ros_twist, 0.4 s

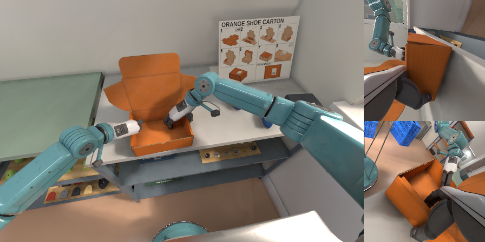R 526 -71 825, 17 -6 -98, -11 99 -8, 62, tips 15 8 124, 20 86 125, 4 84 125. L 536 120 839, 70 2 -72, -11 99 -8, 4, tips 15 -39 123, 21 -57 124, 4 -59 125. Base. Head -10 52. Camera 151 -13 1331, 61 -11 -79, -17 -99 0

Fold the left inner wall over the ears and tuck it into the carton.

right_twist: {linear: {x: 0.000, y: 0.000, z: 0.000}, angular: {x: 0.00, y: 0.00, z: 0.00}}
right_gripper: {position: 0.060}
right_thumb: {thumb_x: 0.000, thumb_y: 0.000, thumb_z: 0.000}
right_index: {index_x: 0.000, index_y: 0.000, index_z: 0.000}
right_middle: {middle_x: 0.000, middle_y: 0.000, middle_z: 0.000}
left_twist: {linear: {x: 0.000, y: -0.001, z: -0.015}, angular: {x: -0.14, y: -0.01, z: 0.00}}
left_gripper: {position: 0.000}
left_thumb: {thumb_x: -0.007, thumb_y: 0.038, thumb_z: 0.020}
left_index: {index_x: 0.001, index_y: -0.025, index_z: 0.013}
left_middle: {middle_x: 0.001, middle_y: -0.012, middle_z: 0.006}
cmd_vel: {linear: {x: 0.000, y: 0.000}, angular: {z: 0.000}}
head: {pan: 0.00, tilt: 0.00}
